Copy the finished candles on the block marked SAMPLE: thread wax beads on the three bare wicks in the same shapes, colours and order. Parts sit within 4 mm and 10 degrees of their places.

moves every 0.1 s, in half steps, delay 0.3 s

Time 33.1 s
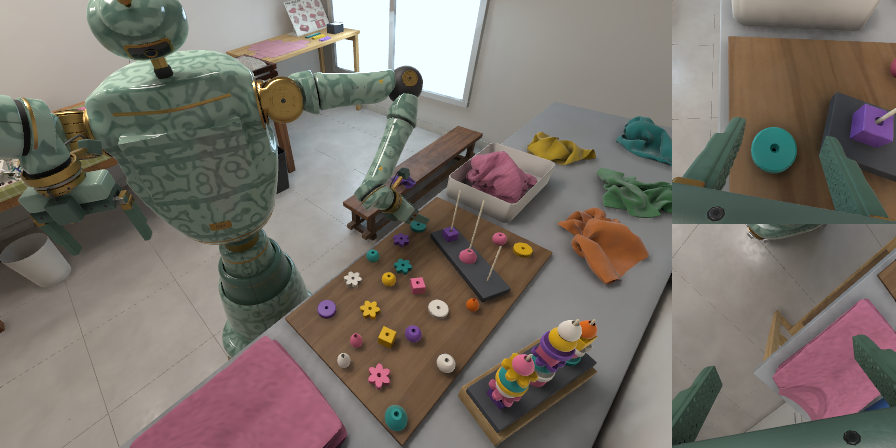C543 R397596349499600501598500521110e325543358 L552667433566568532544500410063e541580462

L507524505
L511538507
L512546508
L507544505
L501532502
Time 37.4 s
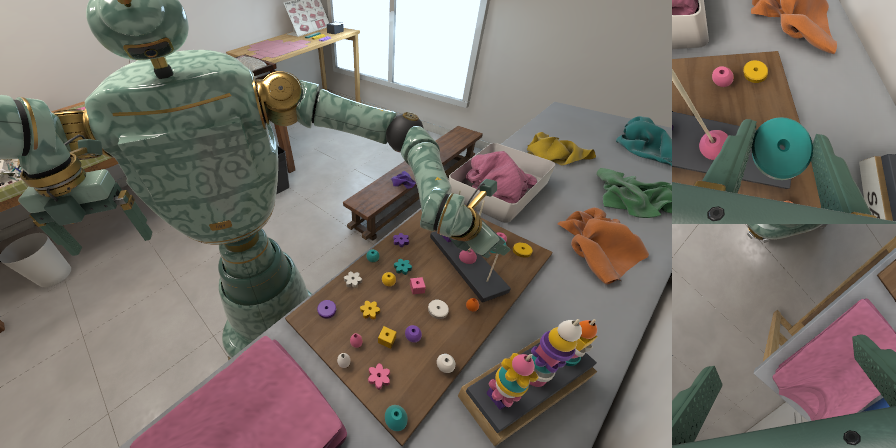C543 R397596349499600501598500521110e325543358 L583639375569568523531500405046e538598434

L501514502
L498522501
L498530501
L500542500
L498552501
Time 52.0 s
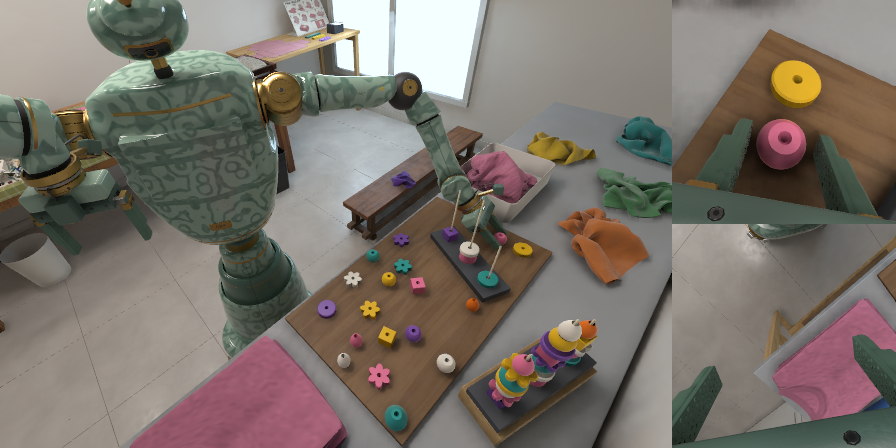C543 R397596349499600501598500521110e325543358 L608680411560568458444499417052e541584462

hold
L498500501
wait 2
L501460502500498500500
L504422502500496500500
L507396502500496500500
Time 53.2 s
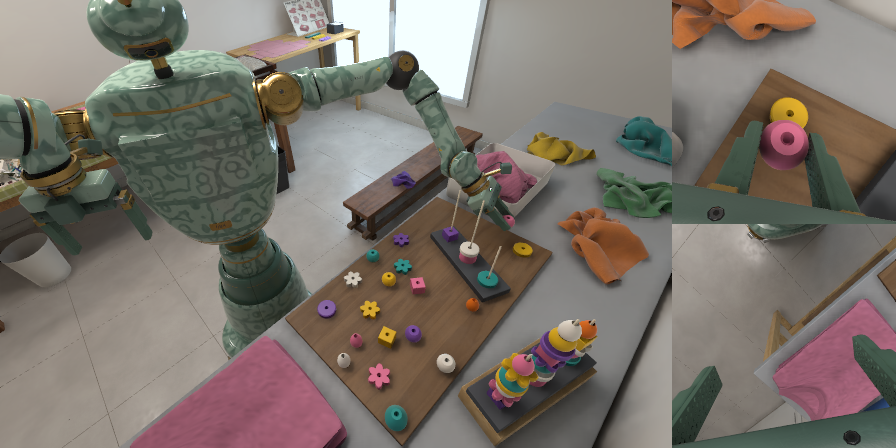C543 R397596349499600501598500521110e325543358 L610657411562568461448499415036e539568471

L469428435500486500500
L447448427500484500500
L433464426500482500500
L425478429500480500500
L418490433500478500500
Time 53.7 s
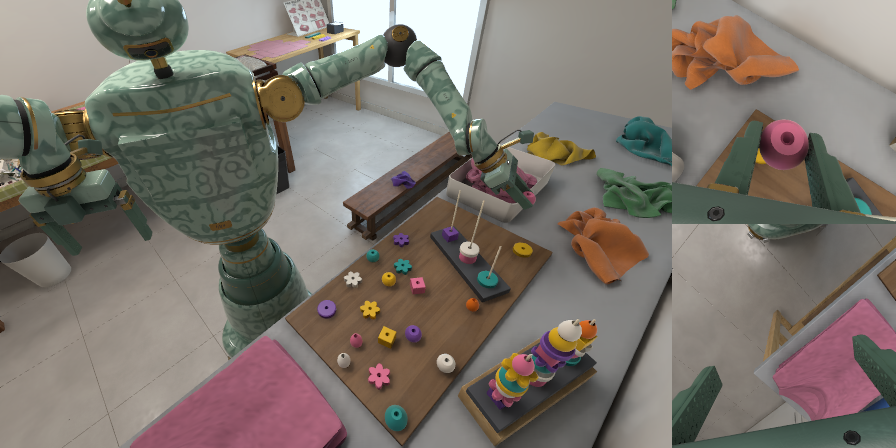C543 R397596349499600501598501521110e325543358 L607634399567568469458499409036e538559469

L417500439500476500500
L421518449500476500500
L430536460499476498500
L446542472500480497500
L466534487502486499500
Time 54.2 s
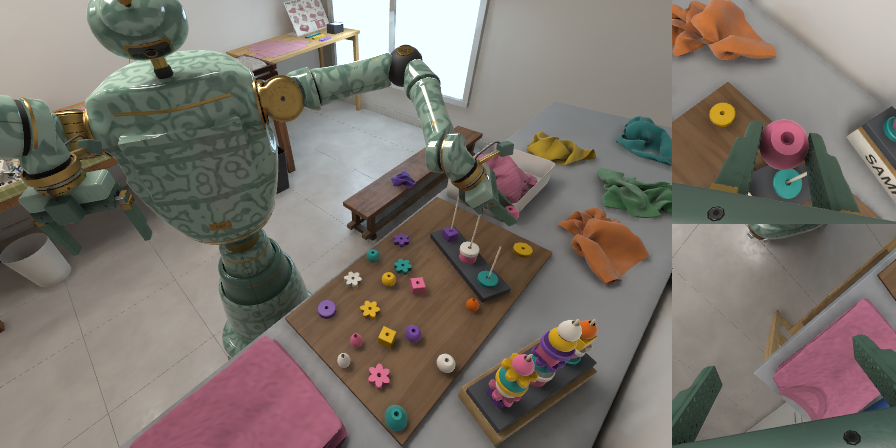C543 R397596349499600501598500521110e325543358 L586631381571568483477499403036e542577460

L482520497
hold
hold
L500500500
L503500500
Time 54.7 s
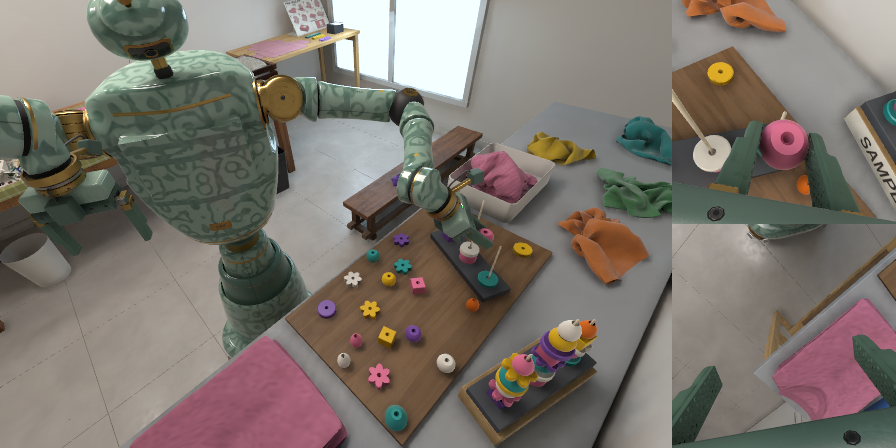C543 R397596349499600501598500521110e325543358 L576638376573568492489500401036e541591453

L517500499
L534502497
L541502497
L541502497
L531504497
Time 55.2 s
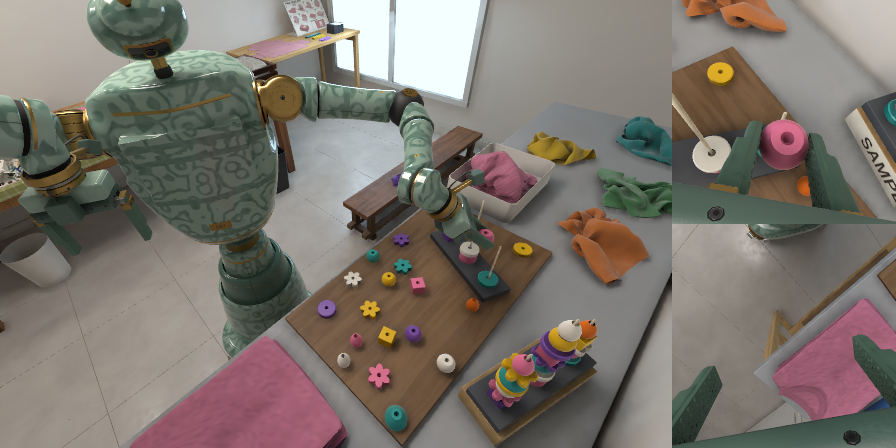C543 R397596349499600501598500521110e325543358 L578639376573568492489500401036e541592452

L517506499
L506508500
L500514500
L500522500
L500532500
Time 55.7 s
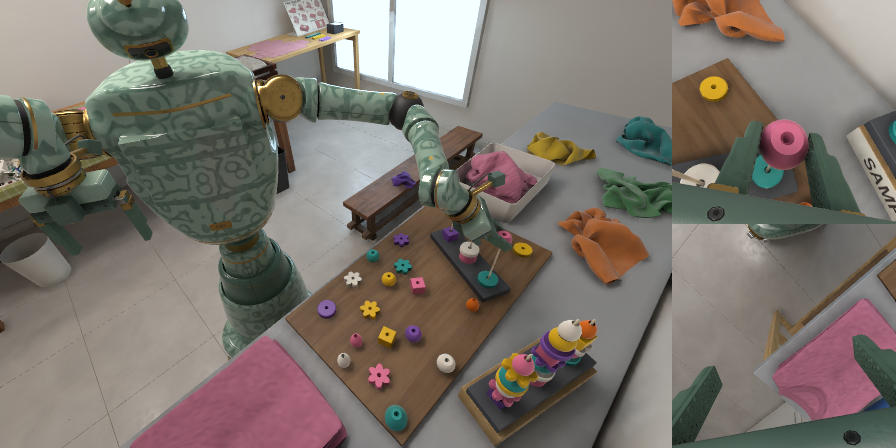C543 R397596349499600501598500521110e325543358 L586641375573568492489500401036e541593451

L498540501
L498546501
L497558500
L497572500
L497574500
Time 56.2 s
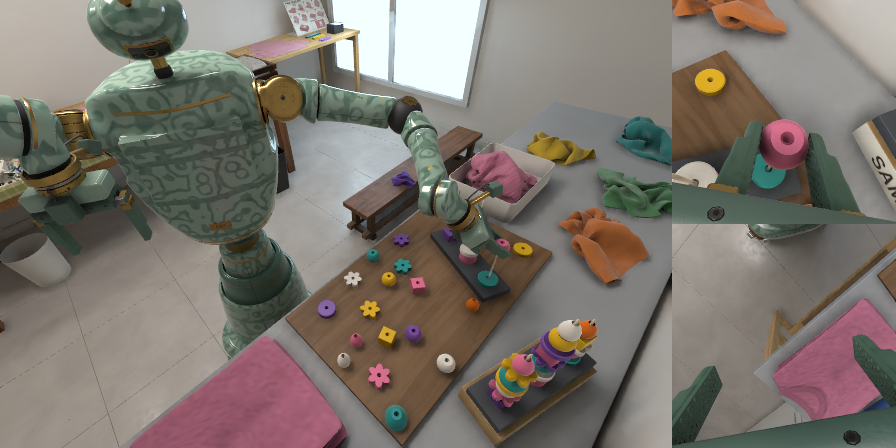C543 R397596349499600501598500521110e325543358 L586649375573568492489500401036e540597450

L498570501
L498556501
L497540503e495514491
L497522500
L497510500
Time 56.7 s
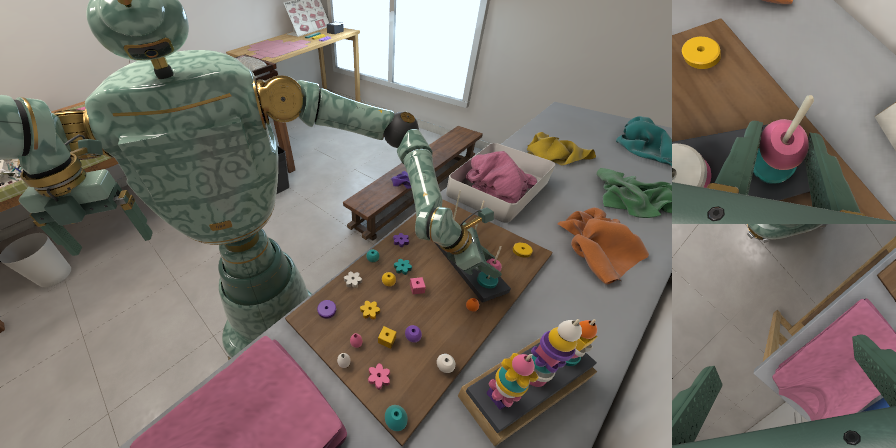C543 R397596349499600501598500521110e325543358 L586667375573568492489500401036e537606447

L498502501
hold
hold
L500500500500500500500
hold
hold
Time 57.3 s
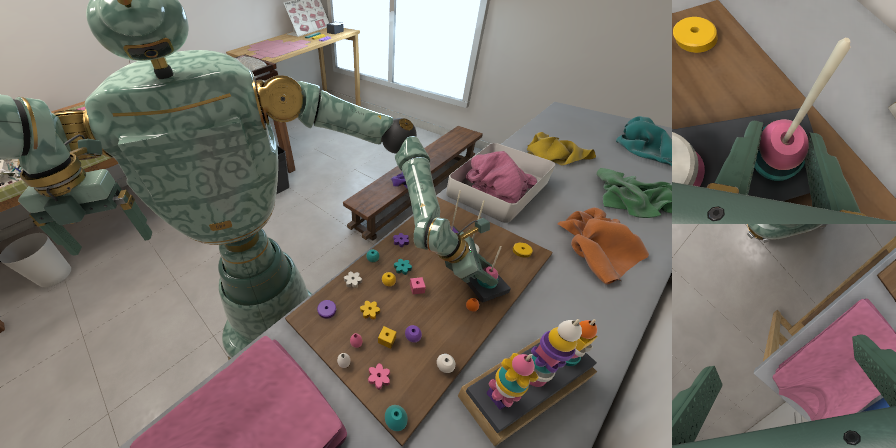C543 R397596349499600501598500521110e325543358 L586672375573568492489500401036e537607446

hold
L500500500500500500513
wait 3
L498496501
L480482504
L457464505
L440464490
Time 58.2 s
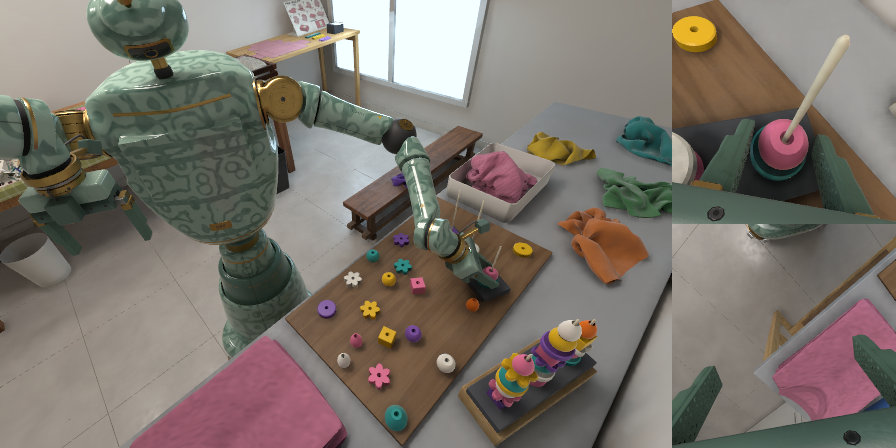C543 R397596349499600501598500521110e325543358 L586672375573568492489500401049e537607446

L429476471500500500518
L423490452
L419498440
L418500436
L418500436500502500500
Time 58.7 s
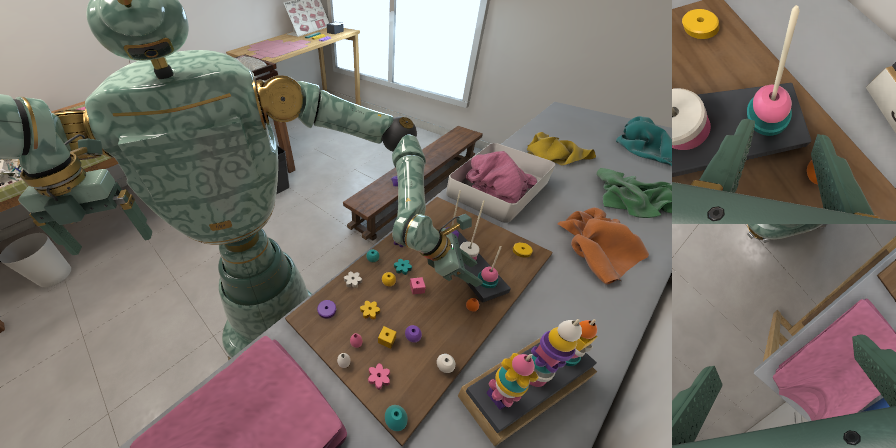C543 R397596349499600501598500521110e325543358 L570665370573568492489500401049e536609444

L418502436
L419502435
L419502435
L419502437
L418502436500502500500
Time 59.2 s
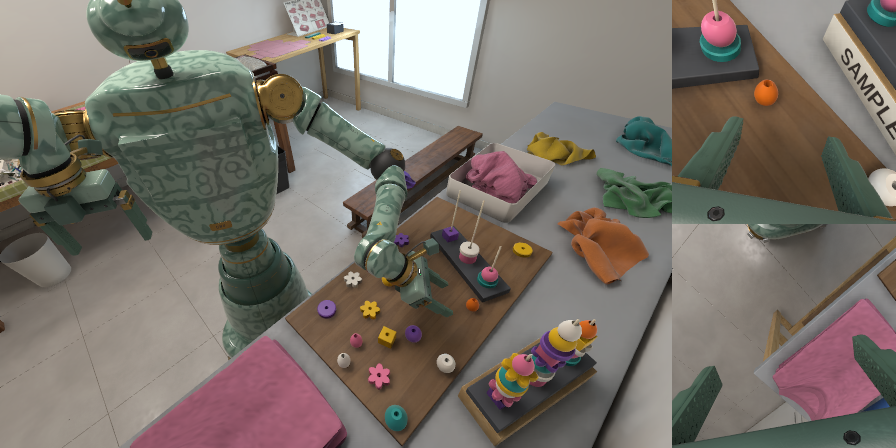C543 R397596349499600501598501521110e325543358 L548666353573568491488500401067e525622428

L419500435
L419498435
L418500436
L422500438498502501500
L427500441
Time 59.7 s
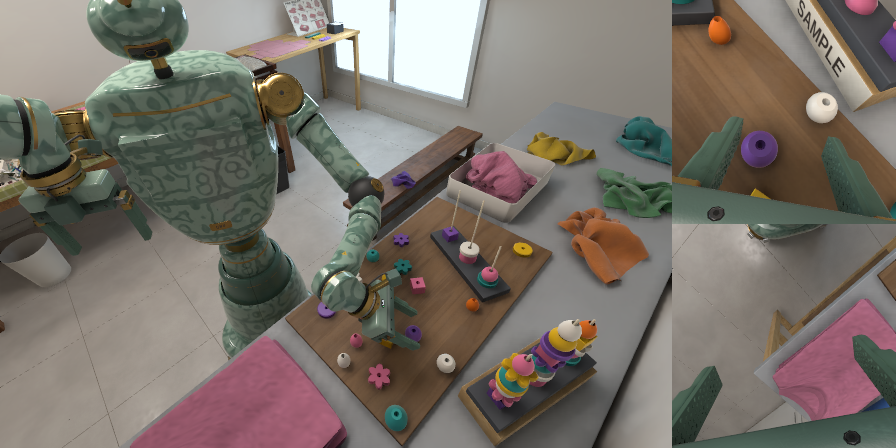C543 R397596349499600501598501521110e325543358 L526666335573568491487500401067e508628409

L443500454
L460502468499502498500
L479502484e486490483
hold
hold
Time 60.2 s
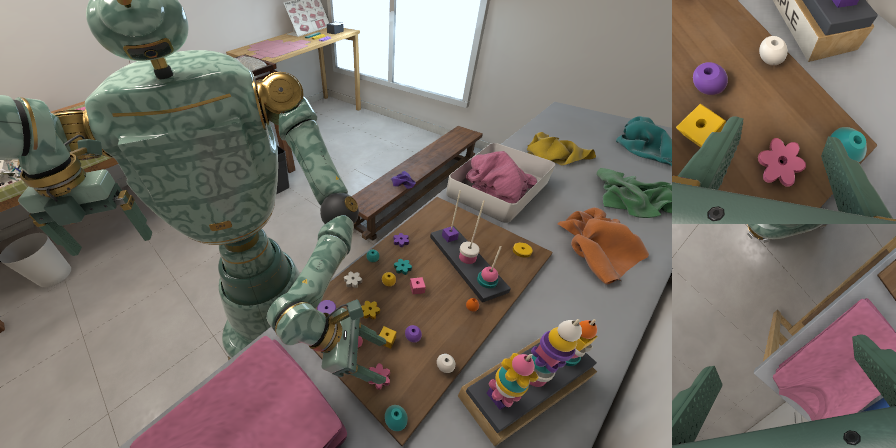C543 R397596349499600501598500521110e325543358 L510667321573568490487500401067e493626395

hold
hold
L503510500
L508524501
L511538501500502500500
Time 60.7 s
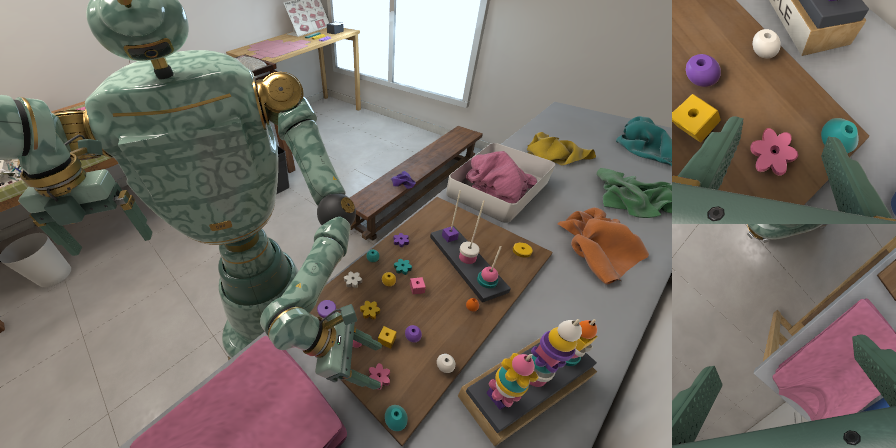C543 R397596349499600501598500521110e325543358 L509667321573568490486500401067e493625395

L511546501
L507544499
L502532499
L498518501
L498510501
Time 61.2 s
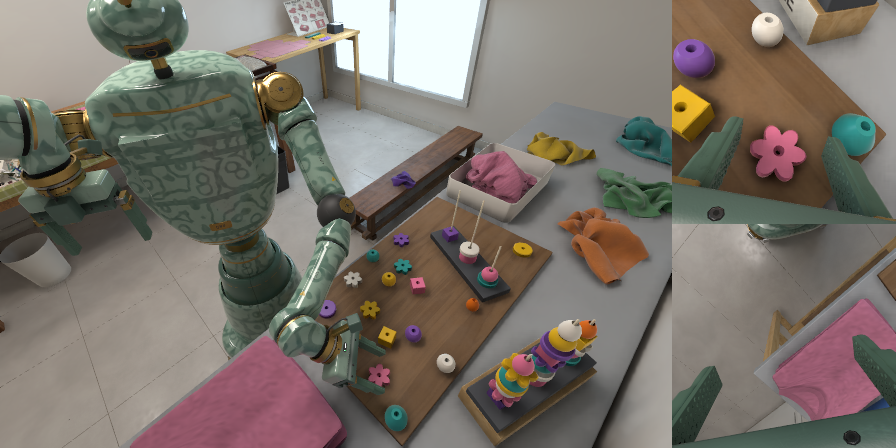C543 R397596349499600501598500521110e325543358 L511677321573568489486500401067e492626395

hold
hold
hold
L501498502500502500472
hold
hold
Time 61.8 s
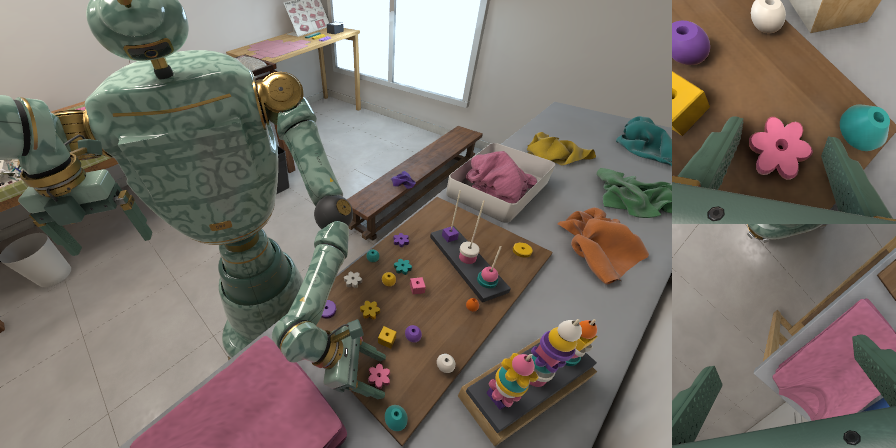C543 R397596349499600501598500521110e325543358 L511680321573568489485500401067e491626394

hold
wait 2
L505472506500502500500
L514448517500504500500
L533438543498510501500
L551440564500514500500
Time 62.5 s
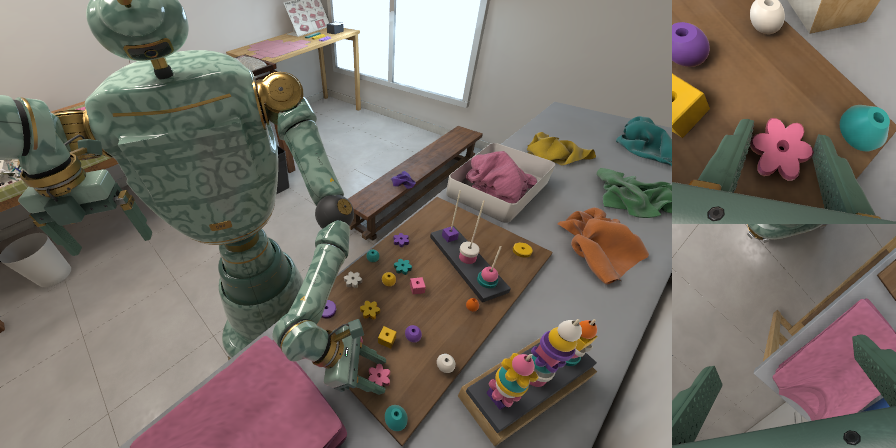C543 R397596349499600501598500521110e325543358 L511677321573568488484500401050e493626395

L561444579502516499500e597496588
L562450584502516499500
L561454585502516499500
L561454585500516500500
L556456586500516500500
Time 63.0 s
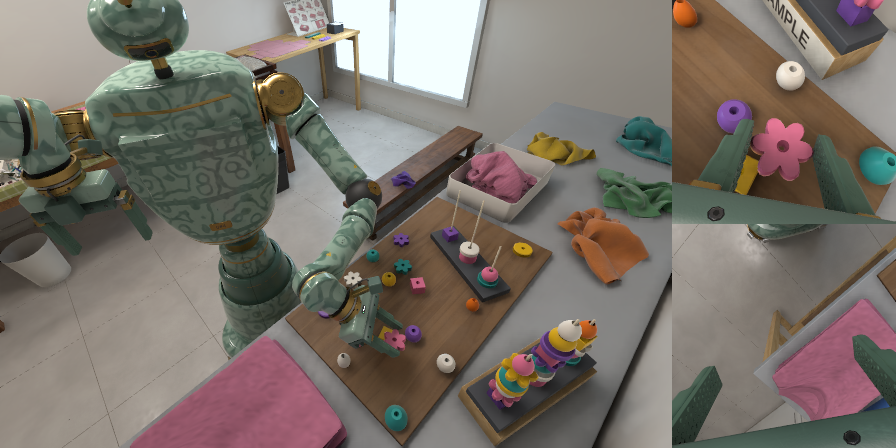C543 R397596349499600501598500521110e325543358 L524663337570568478471499404050e515626415

L553456588502514499500
L553456591502514499500
L550456591500514500500
L548456595500516500500
L544458593500516500500
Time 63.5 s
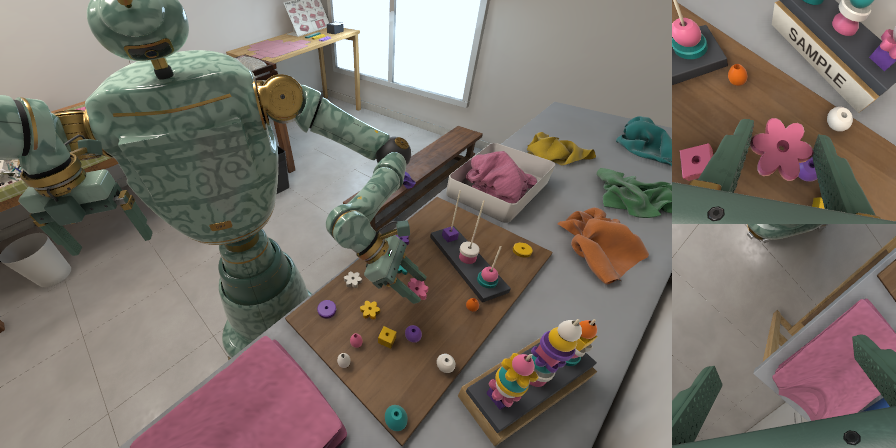C543 R397596349499600501598500521110e325543358 L539651360566568468457499410050e535610442

L543458595503514500500
L541458596503514500500
L538458596501514502500e455322556
L537458600501514502500
L536460603500512500500
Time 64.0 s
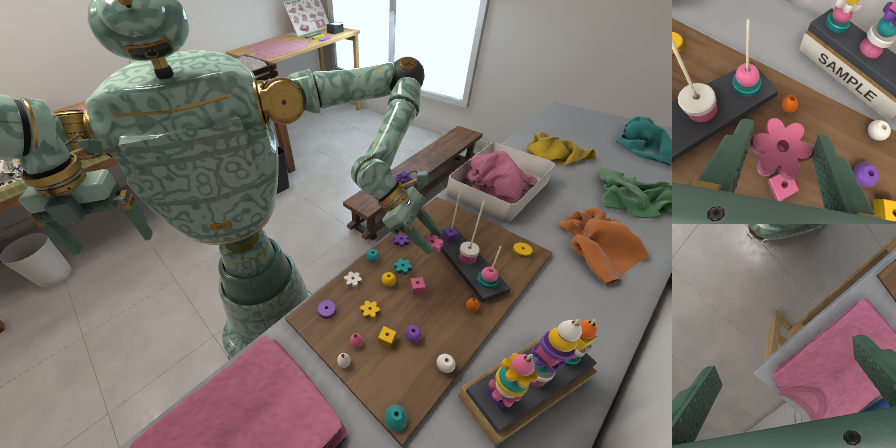C543 R397596349499600501598500521110e325543358 L551640385562567459446499416050e540565464

L535464601500512500500
L532468598501512502500
L533474592503510500500
L529484572500508500500
L523492546500504500500
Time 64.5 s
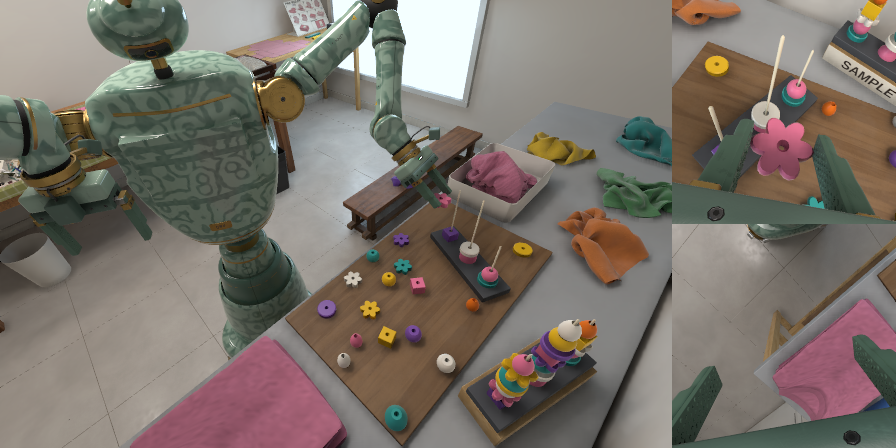C543 R397596349499600501598500521110e325543358 L560630411556567452436499423050e522536481

L512498524
L504500507
hold
hold
L514498488
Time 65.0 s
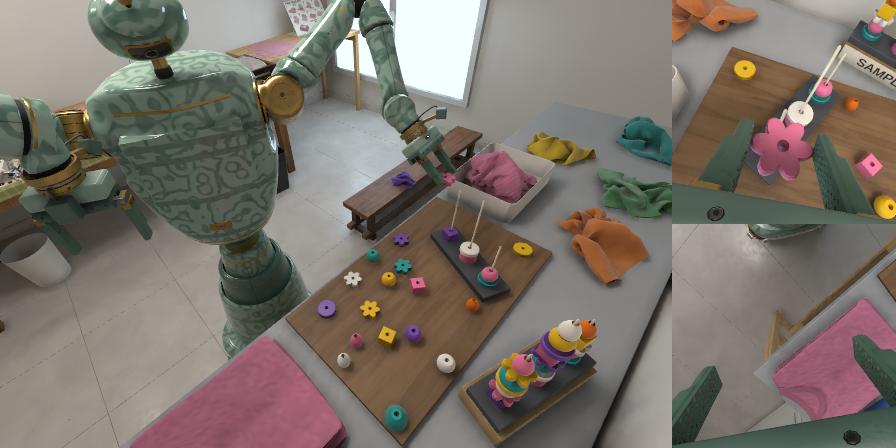C543 R397596349499600501598500521110e325543358 L565628422554568450433499426050e515534490

L526498475
L534500469
L534500469
L523502478
L511506488
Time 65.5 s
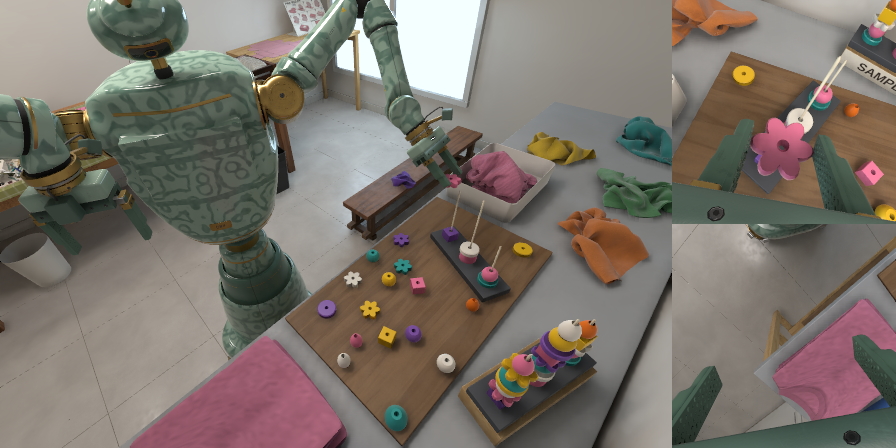C543 R397596349499600501598500521110e325543358 L570628418554568450433499426050e518534486

L505510496
L502514499
L500522500
L498530501
L498544501
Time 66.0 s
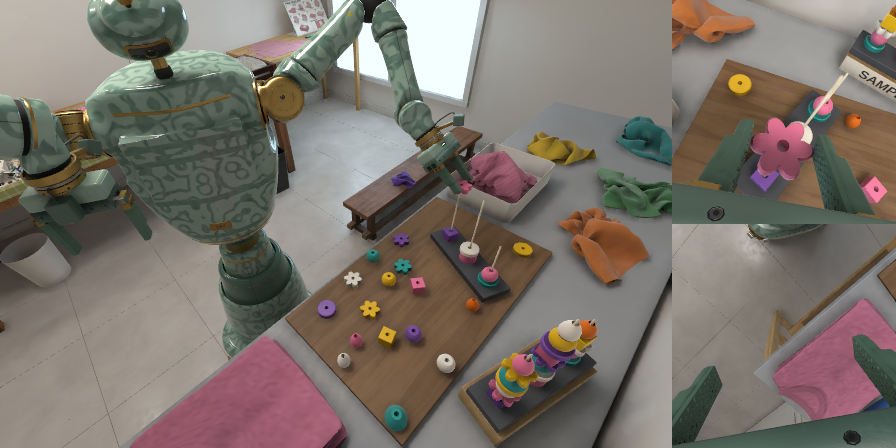C543 R397596349499600501598500521110e325543358 L573631414554568450433499426050e522537483

L502562499
L500578500
L498588501500498500500
L497594500
L497590500
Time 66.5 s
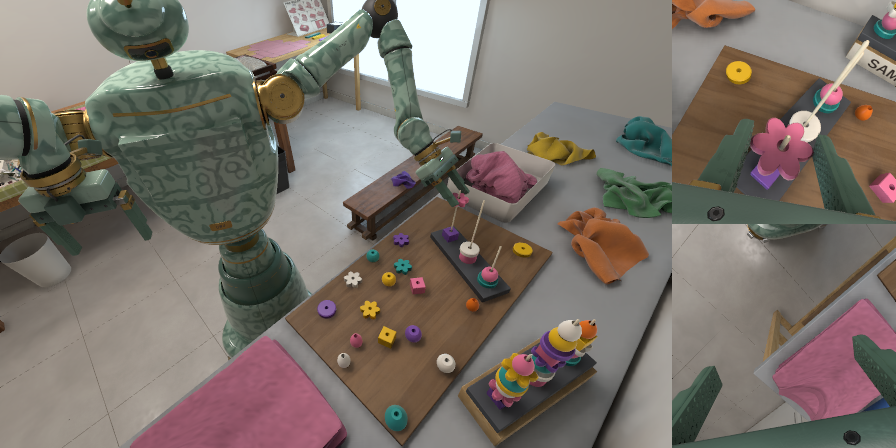C543 R397596349499600501598500521110e325543358 L573645415554568450433499426050e529549483

L497572500
L497552500
L497530500
L497516500
hold
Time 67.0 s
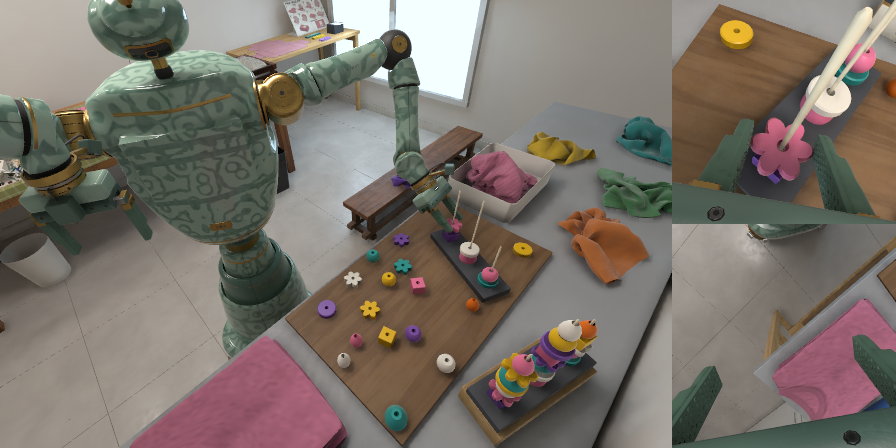C543 R397596349499600501598500521110e325543358 L573666415555567450434499425050e536565477

hold
hold
L500500500500500500500
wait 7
L500500500500500500513
hold
hold
hold
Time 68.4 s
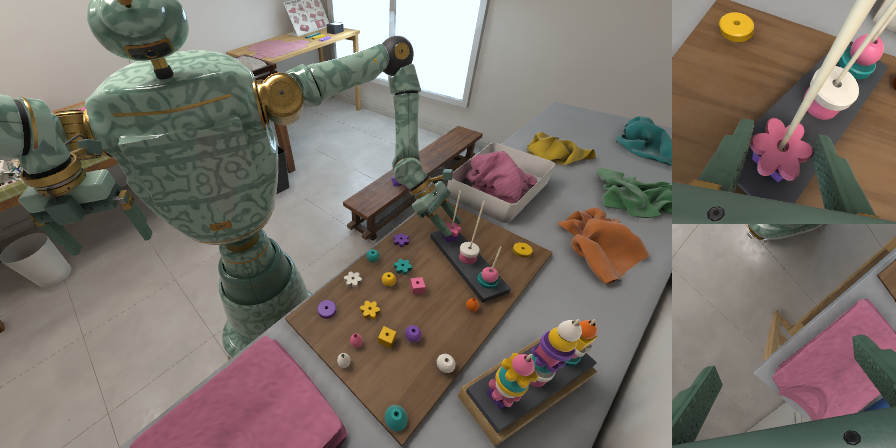C543 R397596349499600501598500521110e325543358 L573667415555567451434500425050e537567476

L495494504
L482480515500500503500
L465468524500504503500
L445474512500516500500
L425490492500526500490
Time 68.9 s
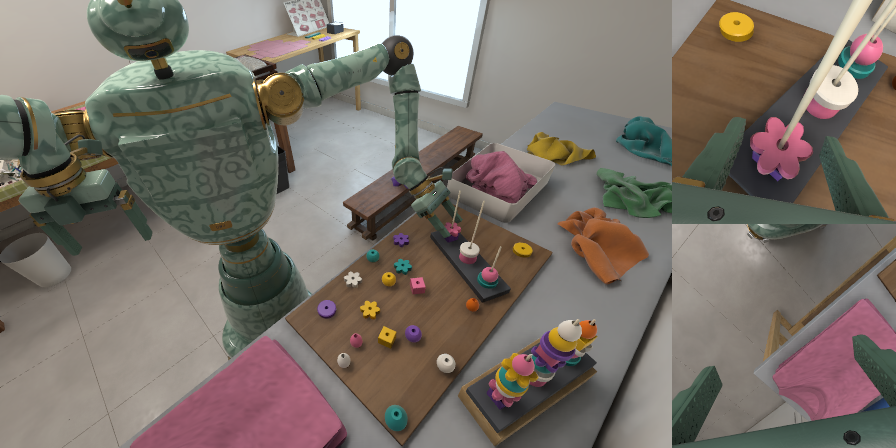C543 R397596349499600501598500521110e325543358 L571666416555567451434499425063e536565477

L413502477500534500500
L407506471500538500500
L401508468498540501500
L399510470498540501500
L398512471500540500500
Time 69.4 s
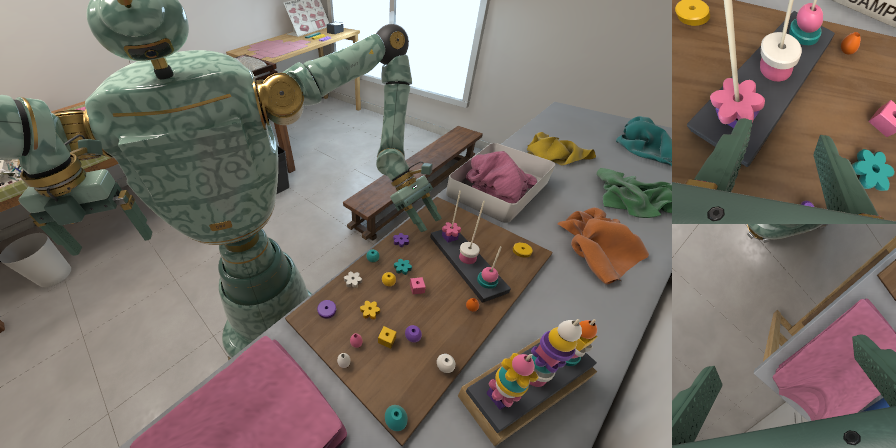C543 R397596349499600501598500521110e325543358 L552663414541568439418499443053e534561480

L399510473499540498500
L401508476497538500500
L408506480498534501500
L432502487500526500500
L454500492500518500500
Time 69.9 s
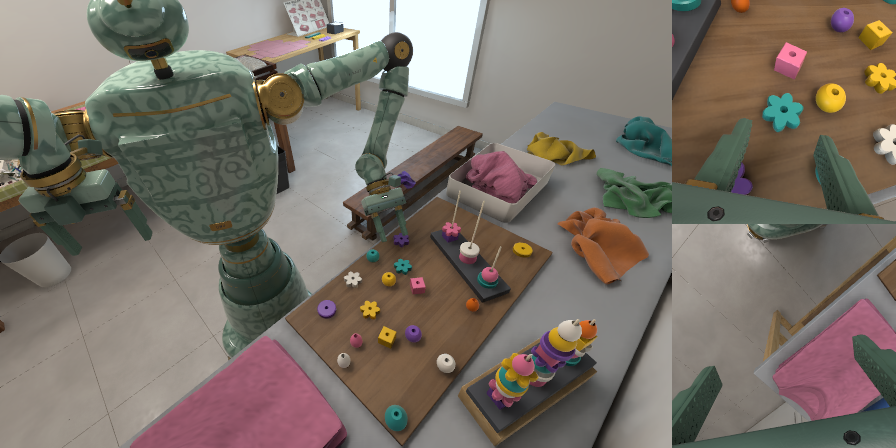C543 R397596349499600501598500521110e325543358 L525666406517567428403499476053e537566476

L476500496
hold
hold
L500502500
L500512497
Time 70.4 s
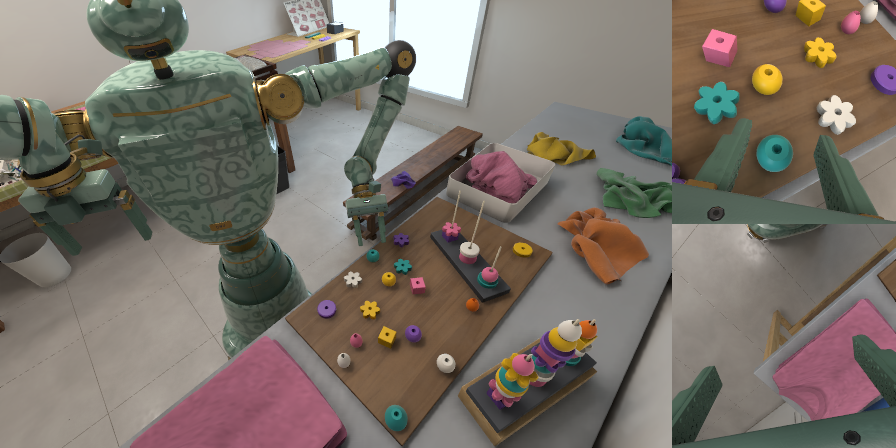C543 R397596349499600501598500521110e325543358 L514666404507567426401499489053e538569473

L502524493
L502538490
L499546490
L498542494
L499532498
L500518500
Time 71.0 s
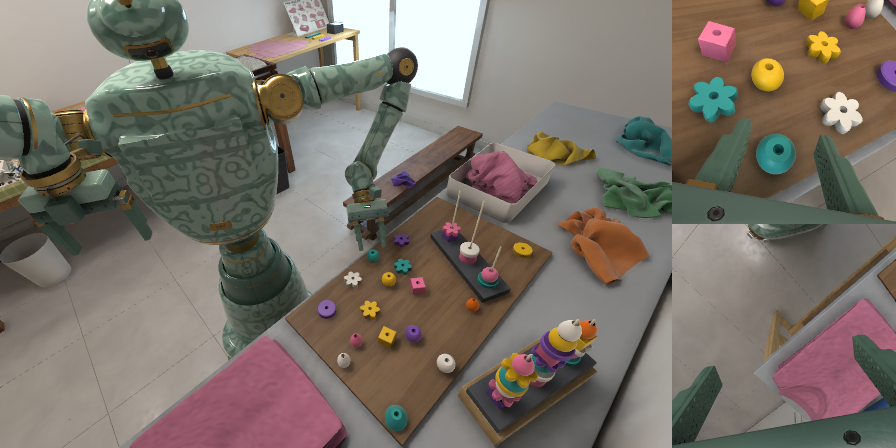C543 R397596349499600501598500521110e325543358 L514672403507567426401499489053e540576469

L501510502
hold
hold
L500498500500502500472
hold
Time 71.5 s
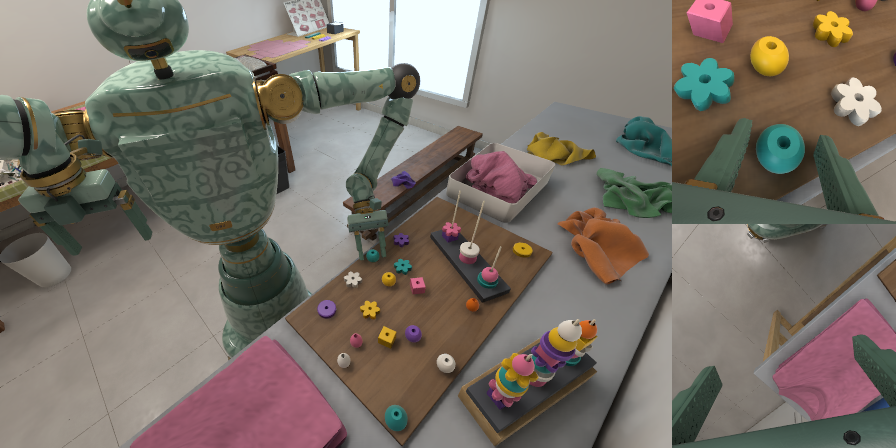C543 R397596349499600501598500521110e325543358 L514679402507567426401499489053e541580467

hold
hold
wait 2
L507478499500496500500
L519458495500490500500
L545452488501478502500
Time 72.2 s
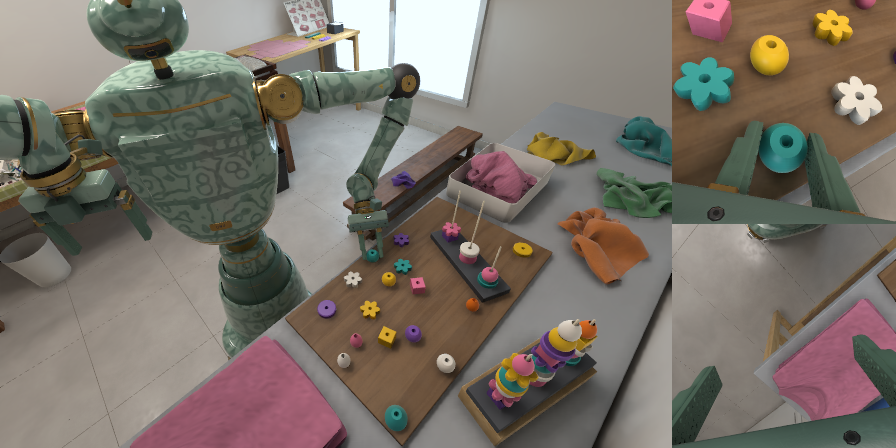C543 R397596349499600501598500521110e325543358 L514679402506567426400499490036e541580467

L570454483500466500500e492466528
L580454480500462500500
L578454481500462500500
L574454485500462500500
L572452487500460500500
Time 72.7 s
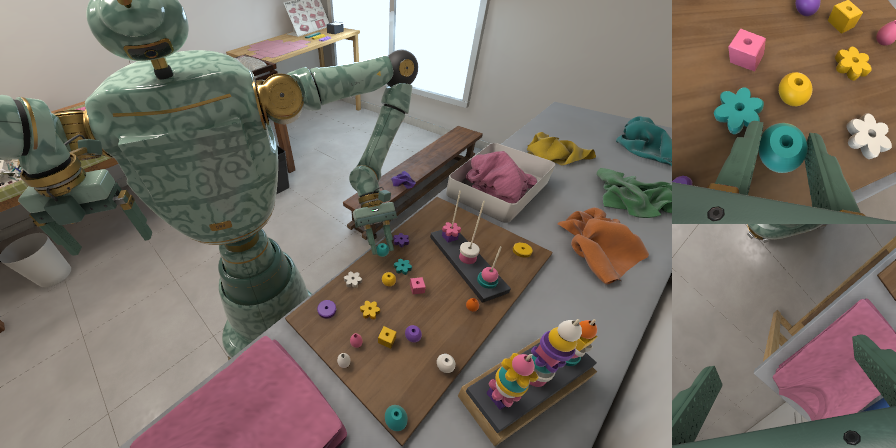C543 R397596349499600501598500521110e325544358 L525668399520567429404498471036e539571473

L569448489502460499500
L563446491502462499500
L557444494500462500500
L554444496500460500500
L550442500500460500500
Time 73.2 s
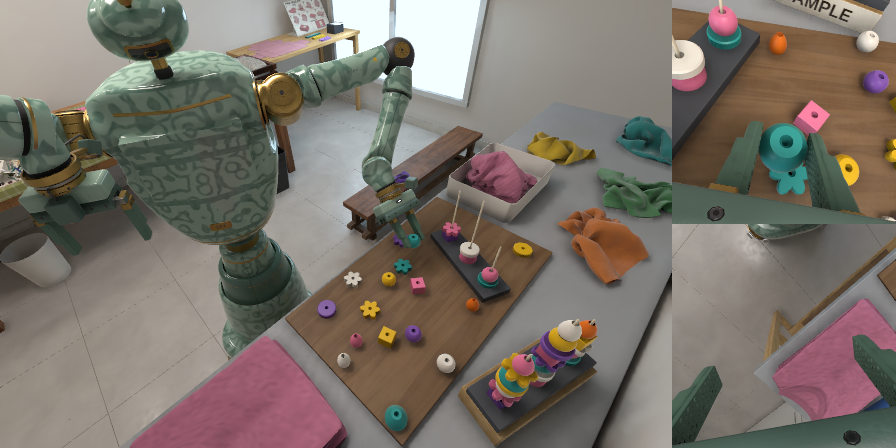C543 R397596349499600501598500521110e325543358 L545656395543568441420499440036e537566476

L547440500502462499500
L541440502502462499500
L538440505500460500500e503510497
L535442507500460500500
L533440509500462500500
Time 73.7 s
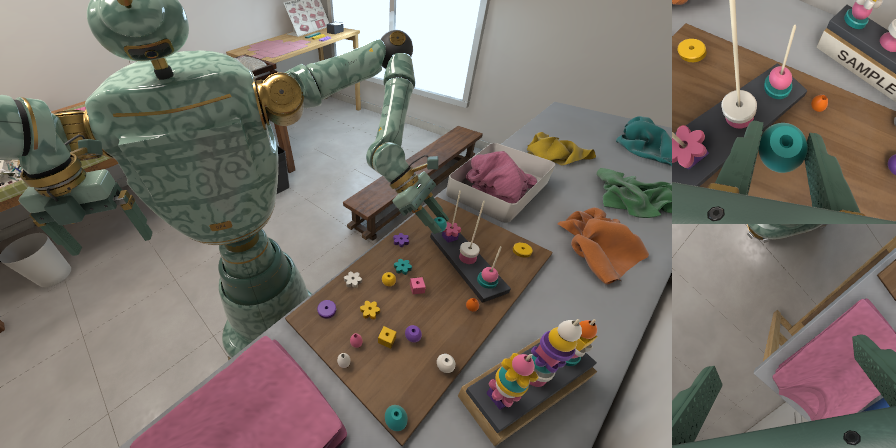C543 R397596349499600501598500521110e325543358 L559640394561568460446499416036e536563476

L530442508500462500500
L528448508500466500500
L522462508502472499500
L515474506502480499500
L507486502
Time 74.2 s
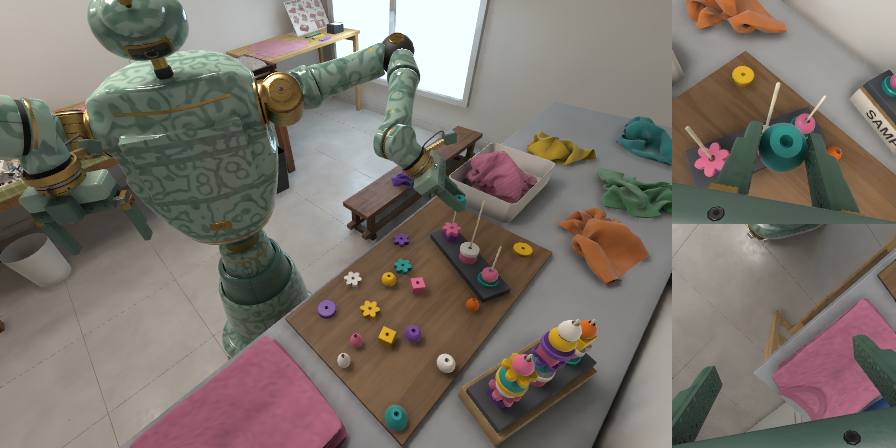C543 R397596349499600501598500521110e325543358 L567625396571568483478499403036e538566474

hold
hold
L517500499
L534500497
L543502495
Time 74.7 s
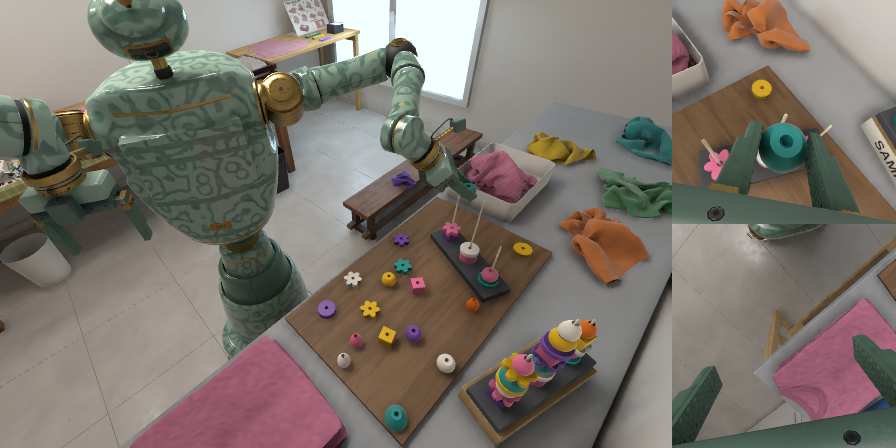C543 R397596349499600501598500521110e325543358 L570620396573568492489500401036e539567471

L540502495
L529504497
L516506500
L506508500
L500512500
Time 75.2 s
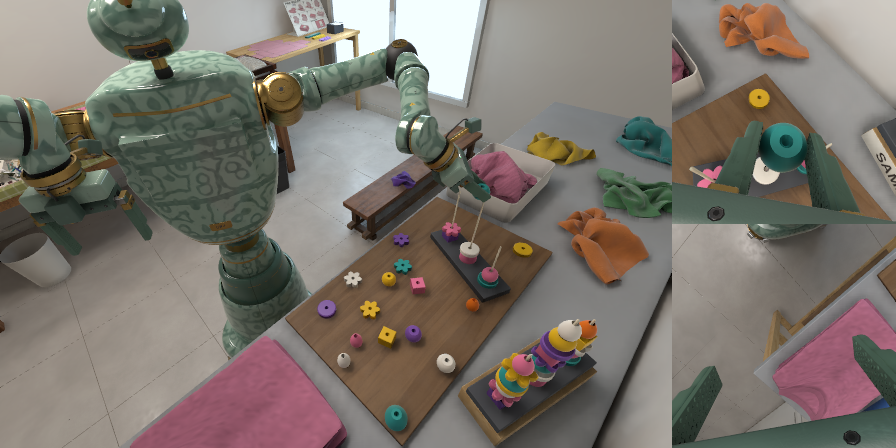C543 R397596349499600501598500521110e325543358 L579621395573568492489500401036e539568471

L500522500
L500532500
L498548501
L497564500
L497586500
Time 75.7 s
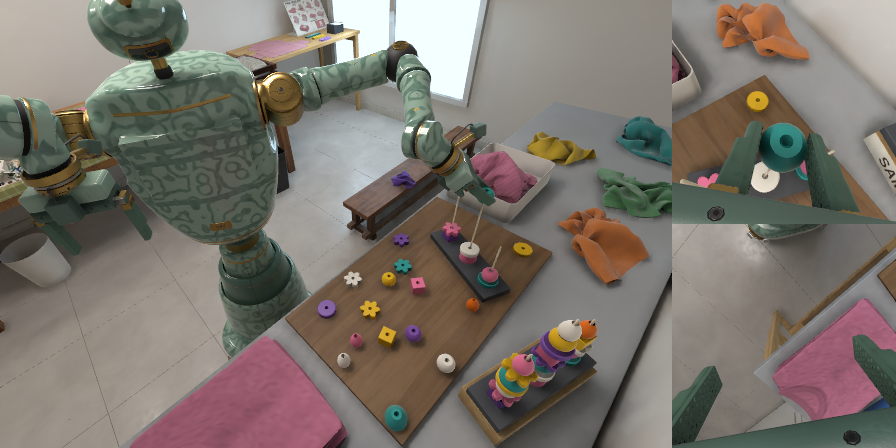C543 R397596349499600501598500521110e325543358 L581625395573568492489500401036e539569470

L497602500
L497606500
L497600500
L497580503
L497558503
